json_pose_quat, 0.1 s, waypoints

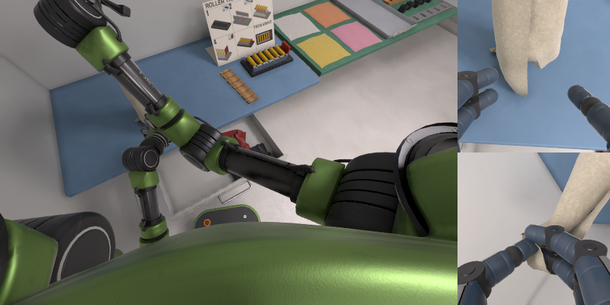R 667 269 1288, 72 38 -59, -69 30 -65, 0, tips 0 -3 142, 12 0 144, -12 2 145. L 513 212 966, 80 29 -53, 34 -94 0, 68, tips 0 42 145, 12 -42 146, -12 -43 147. Base. Head -9 66. Camera 92 -7 1544, 40 -6 -91, -15 -99 0
{"right": {"position": [0.667, 0.269, 1.288], "rotation": [0.443, -0.582, 0.674, -0.103], "gripper": 0.000, "thumb": [0.000, -0.003, 0.142], "index": [0.012, 0.000, 0.144], "middle": [-0.012, 0.002, 0.145]}, "left": {"position": [0.513, 0.212, 0.966], "rotation": [0.083, -0.863, -0.150, -0.476], "gripper": 0.068, "thumb": [0.000, 0.042, 0.145], "index": [0.012, -0.042, 0.146], "middle": [-0.012, -0.043, 0.147]}, "base": [0.000, 0.000, 0.000], "head": [-0.149, 1.149]}

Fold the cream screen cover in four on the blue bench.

{"right": {"position": [0.682, 0.273, 1.290], "rotation": [0.444, -0.582, 0.674, -0.103], "thumb": [0.000, 0.020, 0.126], "index": [0.012, -0.018, 0.133], "middle": [-0.012, -0.018, 0.133]}, "left": {"position": [0.520, 0.204, 0.953], "rotation": [0.089, -0.861, -0.161, -0.474], "gripper": 0.064, "thumb": [0.000, 0.041, 0.145], "index": [0.012, -0.040, 0.146], "middle": [-0.012, -0.040, 0.147]}, "base": [-0.001, 0.000, -0.001], "head": [-0.141, 1.146]}
